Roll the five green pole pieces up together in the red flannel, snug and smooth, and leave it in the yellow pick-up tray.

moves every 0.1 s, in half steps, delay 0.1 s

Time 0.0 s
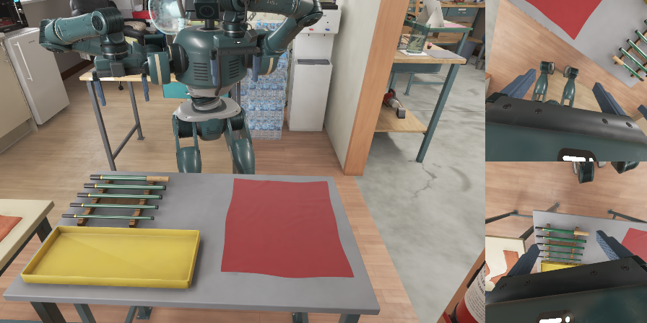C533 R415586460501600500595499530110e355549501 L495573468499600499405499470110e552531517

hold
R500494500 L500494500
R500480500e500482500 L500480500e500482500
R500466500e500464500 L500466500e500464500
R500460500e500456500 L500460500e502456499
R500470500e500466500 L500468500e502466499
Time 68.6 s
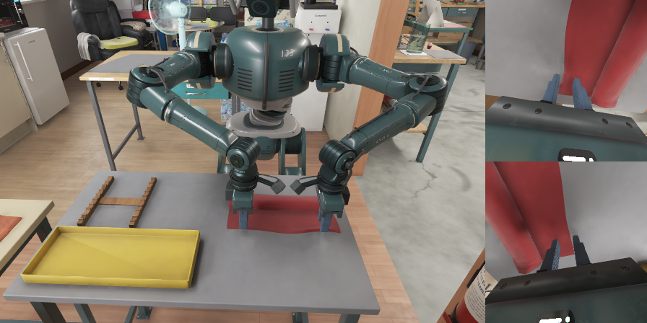C533 R502645395500600503493503400026e442566431 L553645393500600503506497600026e615569429

R500518500e504504500 L500518500
Re500502500
R500510500 L500510500
R500510500500500500474 L500510500500500500474
hold
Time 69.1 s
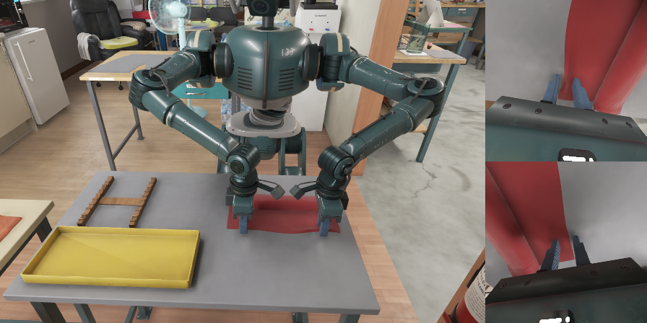C533 R502648395500600503493503400026e443567431 L553648393500600502506498600026e614571429

L502510499502500499500
hold
hold
hold
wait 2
R498486505 L503488505
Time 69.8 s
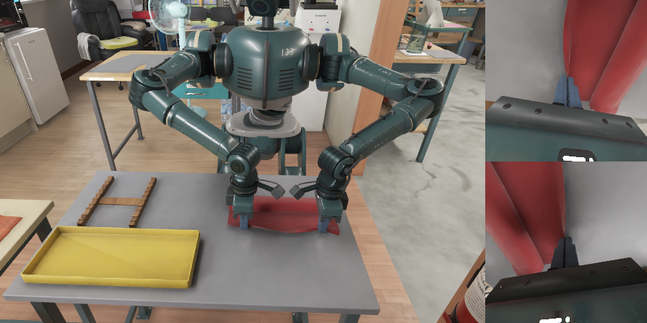C533 R502648395500600502493502400002e443567431 L553648393500600502506498600002e614571429

R498462514 L502464513
R501440524 L500442522
R503434537e488476504 L502438535498500501500e522462514
R504442549e479456512 L505448547
R503456561e480450514 L505458555
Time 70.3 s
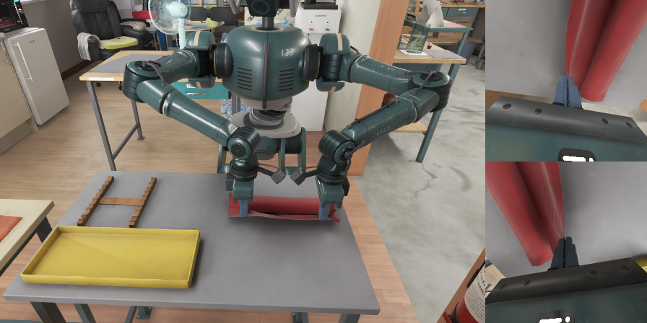C533 R502637400500600502493502400002e439561432 L554638397500600502506498600002e618565431

R503474570498500501500e479468512 L505472564
R505492573e482484509 L504490567500500500500
R505518569500500500500e493496504 L503514565
R505536560e497508499 L504532558
R503540538499500498500 L502538539498500501500
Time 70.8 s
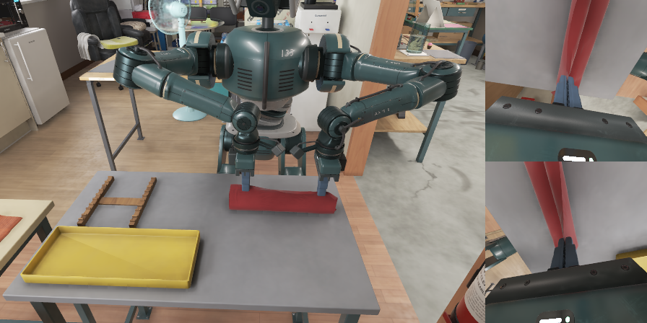C533 R503633418500600501493501400002e435554435 L555633414500600501506499600002e625562436

R501534520497500499513 L501534520497500499513
R500522509 L501520511
R501508506 L500508509
R500500504
L501500502
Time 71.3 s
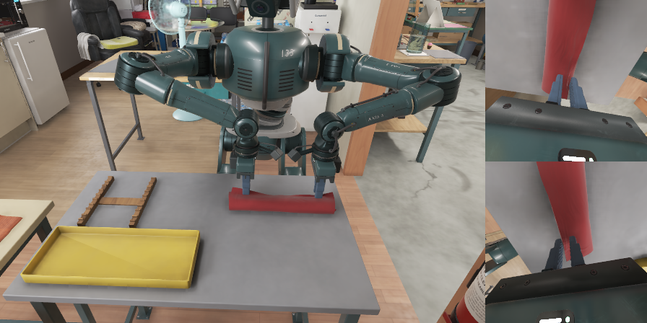C533 R503640424500600500493500400015e435557434 L555640420500600500506500600015e626565437

hold
hold
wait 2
R502494495503508496500 L498492496504492504500
R501486493507520492500 L499484494508482507500
R500478491514536484500 L501478493515464513500
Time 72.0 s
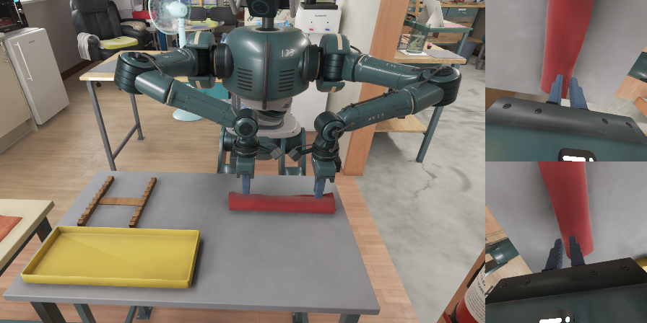C533 R504639424501600500491500400015e435557434 L555640420499600501504499600015e626565437

R495476489521550479500 L503476492520450519500
R484476490522556476500 L513476491524444522500
R475480495523558475519 L524480495525444523519e545504547
R468486498523556475500 L531488496525442523500
R464492500522556476500 L535494498526442521500
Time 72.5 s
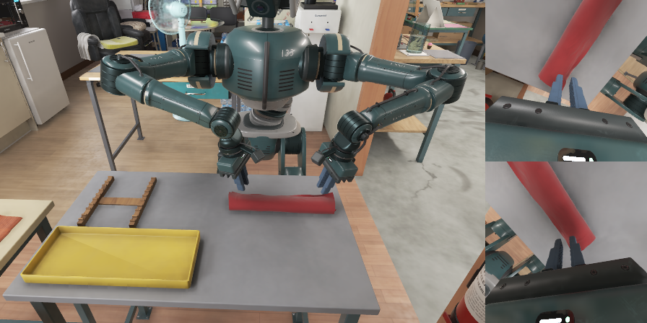C533 R501633422523597512452522415017e421560441 L558633418479597515465478591017e635566445

R463498503522558476500 L536498500526444521500
R462500505522558476500 L537500497524444522500
R463506503522556476500 L537506497524442522500
R466510499522556476500 L533510495524442522500
R471514496523556475500e456522560 L526514494526444521500
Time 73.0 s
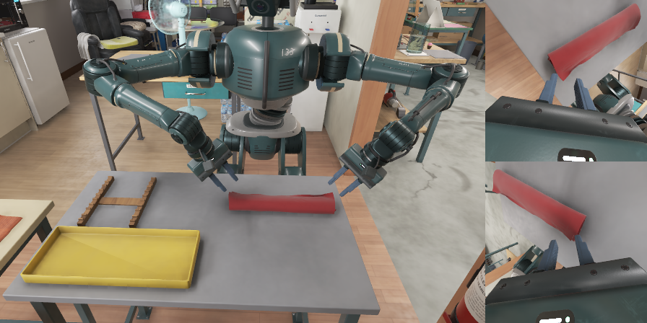C533 R491633422551586511426550455034e403567456 L568633417451585518432450554034e646570460

R478516495522556476500e466518553 L519516493524446522500
R486518494518550478500e473516545 L513518494520450519500
R493514495515540481500 L506516495517460516500
R496510497508522489500 L503508496511478508500
L502504499504492503500
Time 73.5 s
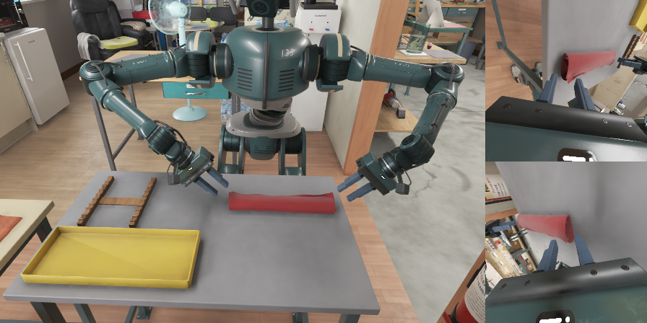C533 R486636421570572497428570502034e395572469 L572637415430572506429430509034e650573471

R500500500500500500500 L500500500
hold
hold
hold
R513506498 L485506501
R526514494 L471512501
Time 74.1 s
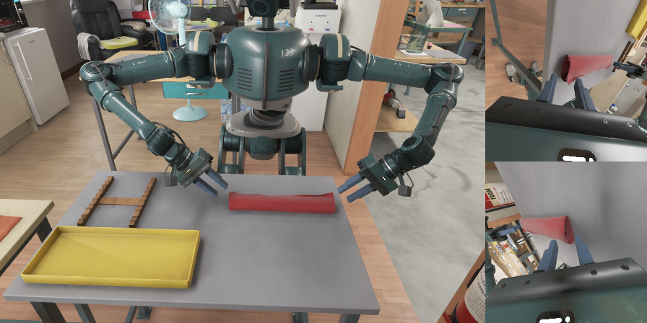C533 R486637421571571495430571505034e395572470 L573637415429571504430429505034e651573472

R530522494 L469520500
R527526496 L473524500
R526520498 L474520502e492500479
R524512499 L475514503
R521504498 L479504502
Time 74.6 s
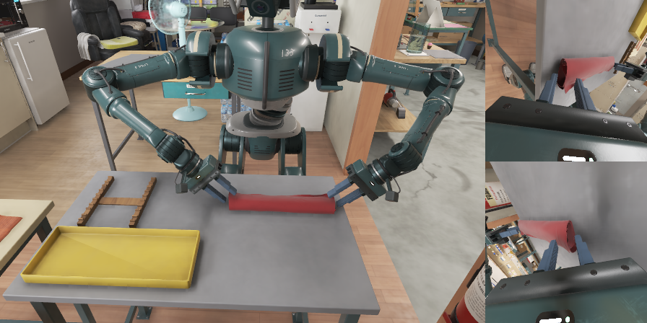C533 R493642420571571496429571505034e399575463 L565642415429571505429429505034e649574466

R517500498500500500466 L483500502500500500466
R511496499
L497496499
hold
hold
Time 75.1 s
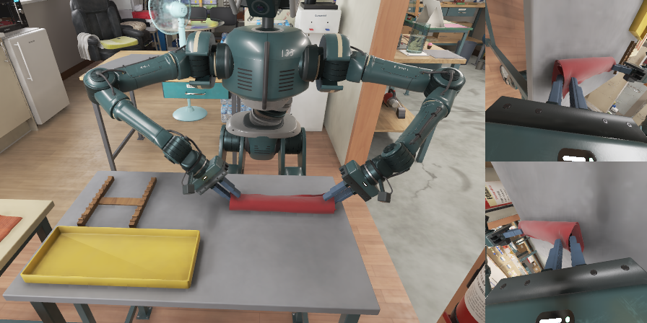C533 R497642419571571495429571505011e401575460 L562642416429571505430429505010e648574464

hold
hold
R496474496 L500472496
R490442489 L495440489
R469420478497502504500 L473420478496500497500
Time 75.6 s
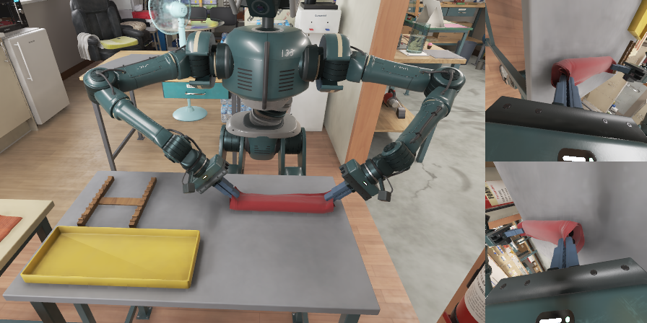C533 R497640419571570495430571505002e400574460 L561640415429570505430429505002e648574465

R444420468496500504500 L448420468495498498500
R416444457491500504500 L420444459489498496500e466478436
R396476453486500507500e473490549 L401476453486498494500e451480419
R387496451484502508500e477496547 L391494451483498493500e435482409
R384500450484502508500e480500541 L389500452481496494500e425480412
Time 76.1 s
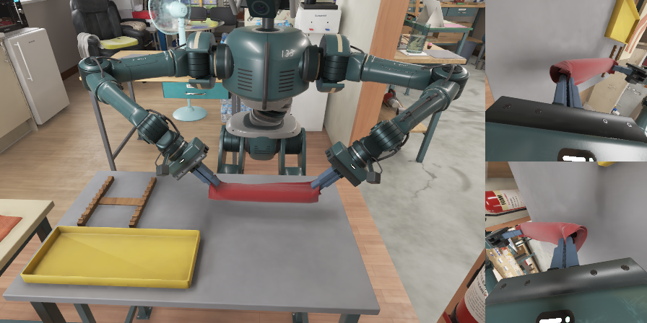C533 R481624411568572490427569500002e395568470 L546625407431573499428432509002e641569453

R385502452484502508500 L391500451481496494500e414478416
R387502451482500509500 L391500451481496494500e406476422
R387502451483500511500 L390500449481496494500e401476431
R384502450483502511500 L391502451479496495500e394480439
R384502450482502509500 L391502451479496495500e389484448
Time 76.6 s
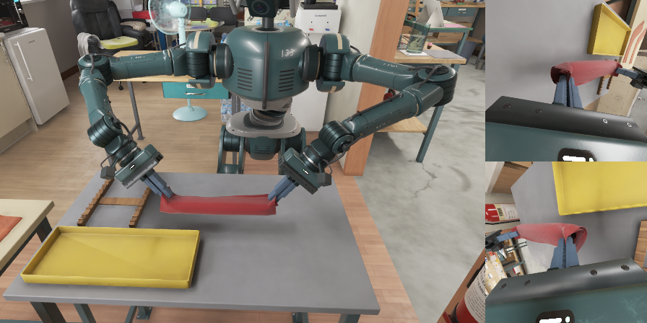C533 R452624398563574479423563490002e391569478 L516625395435575486424438517002e618563431

R385502452482502509500 L391500451481496494500e385488457
R385502452483502511500 L391502451481496494500e380494465
R384502450483502511500 L390502449480496492500e379494477
R386502449482502509500 L391500451480496492500e375500486
R389504452484502508500 L394500452481496494500e379512495
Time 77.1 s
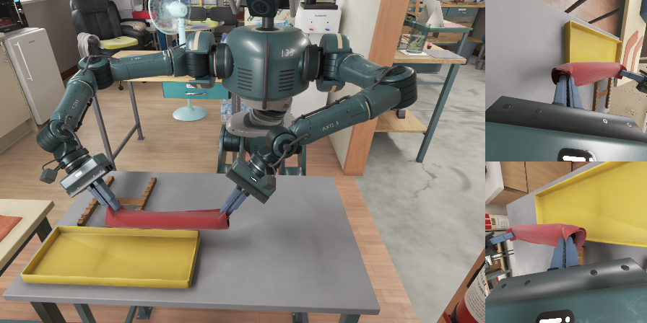C533 R422624385558574467419555482002e391570477 L486625383440575472420445525002e588561421

R399504458485502510500 L405502458481496494500e393516504
R415508464485502510500 L421508463484496495500e402514510
R440516474 L444516472489498496500e428520511
R462522481 L466520481
R481516489 L486516489
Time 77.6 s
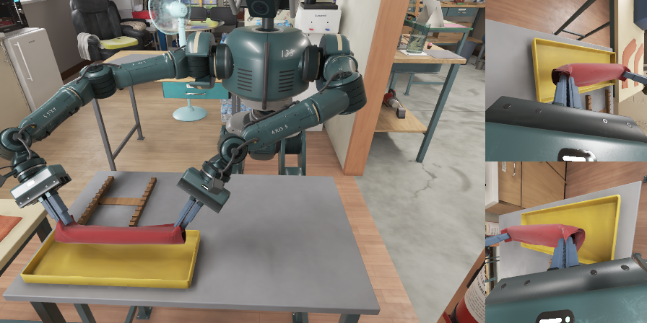C533 R399626375554572457416548476002e396574468 L463627373444573461417452530002e561565422

hold
hold
hold
hold
hold
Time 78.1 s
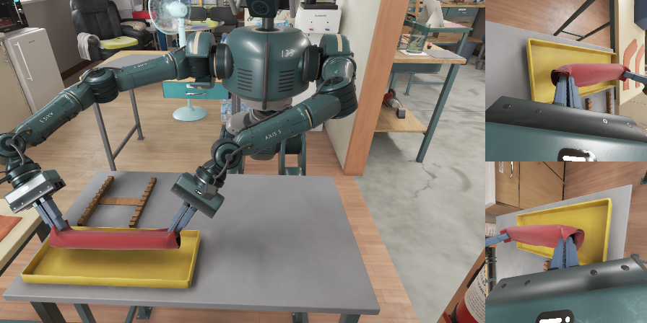C533 R397628374553573457416548476002e398575465 L461629372444573461418452530002e558568422

hold
hold
R491516500 L499516498
R487532502 L496534497
R490546503 L497546499
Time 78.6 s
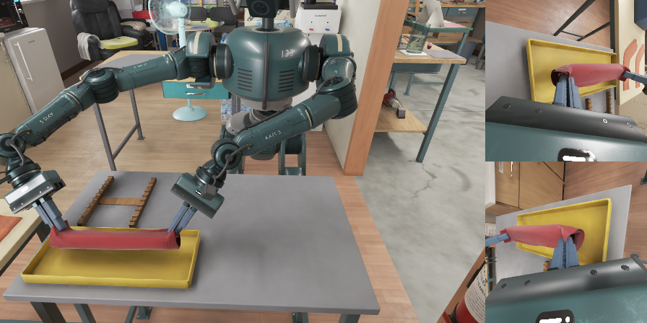C533 R396629374553573457415548476003e398576464 L460629372443573461418452530002e558569422

R495548503 L503548501
R497542504 L505542502
R498532505 L505534502
R497518504 L505520502
hold
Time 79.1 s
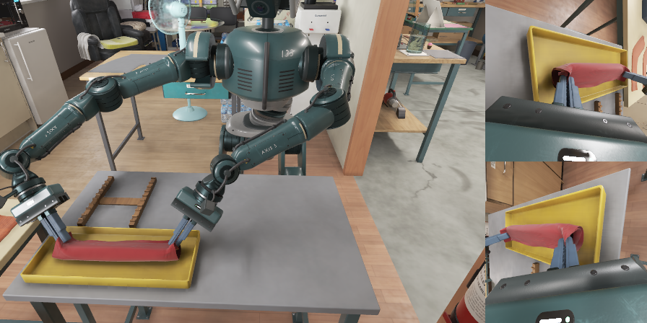C533 R395639375554572456416548476003e400581462 L459640372443572461418452531002e555575423

hold
hold
R496508502501502502523 L504504498499498498523
hold
R502502499501500502500
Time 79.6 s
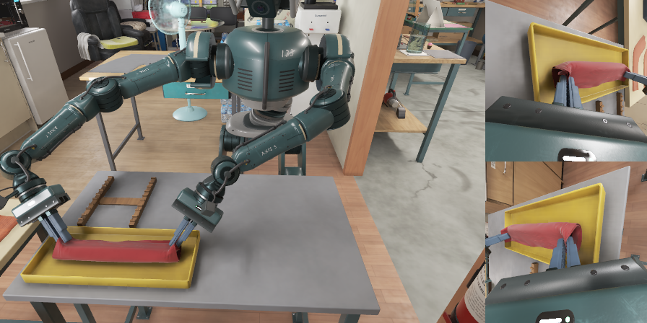C533 R395640375553572456415548476009e400582463 L460641372444572460417453530006e555576424

hold
hold
L500500500
hold
R498496501 L505494502
R494490505 L509490505
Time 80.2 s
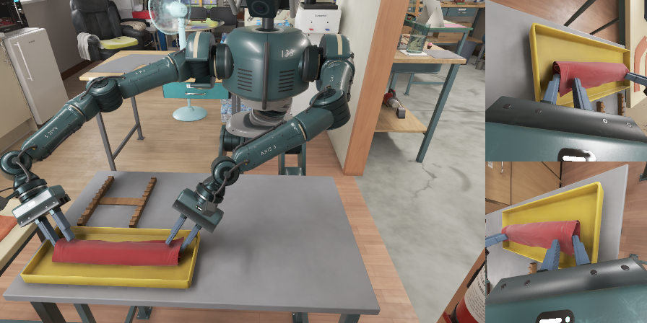C533 R395641375553573456415547476026e400581463 L460641372444573460417453530026e555576423

R486478512 L514480511e521472494
R479468517 L520472519e527460491
R476456528503500501500 L529456526504500498500
R475446539507500501500 L529446537507500496500
R477440549516502505500 L525440546517498494500
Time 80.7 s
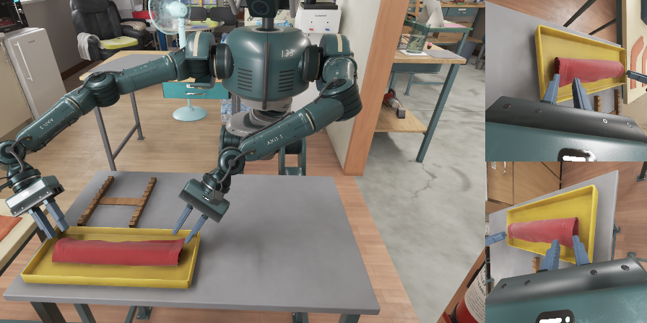C533 R391634379552573457415547477026e397578467 L464634376444573460417453530026e562568422

R484440553527504509500 L517440552527496491500
R487438555532504511500 L514440556532496489500
R489440555534504510500 L514442556533496486500
R489448550534504510500 L513450549533496486500
R493460539531502509500 L510460542532498489500e493482504
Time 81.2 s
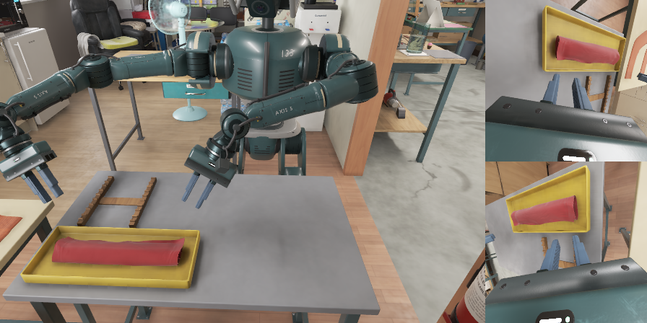C533 R386618393545585473411544490026e392567476 L470619389452585476412455517026e567557421

R495478522521502505500 L505478524521500492500
L502490508507500496500
hold
hold
hold
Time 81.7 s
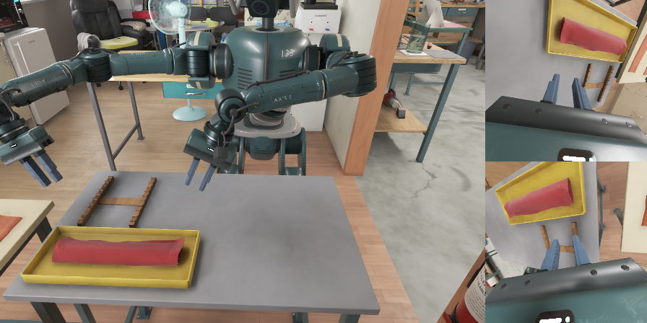C533 R385613398541590486409542498026e392564475 L471613395458590489409459509026e566554422

hold
hold
hold
hold
hold
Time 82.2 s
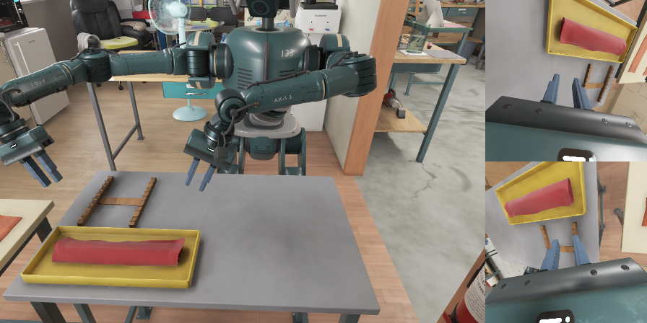C533 R385613398541590486409542498026e392564475 L471613395458590489409459509026e566554422

hold
hold
hold
hold
hold
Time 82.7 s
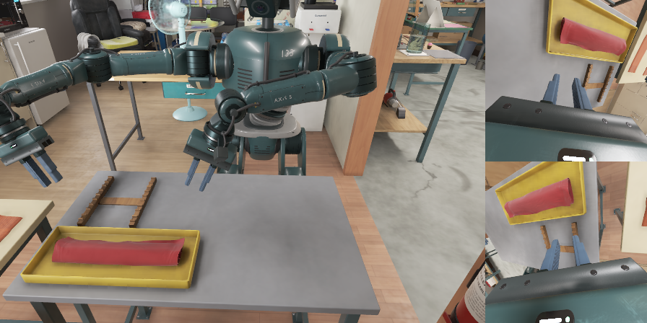C533 R385613398541590486409542498026e392564475 L471613395458590489409459509026e566554422

done
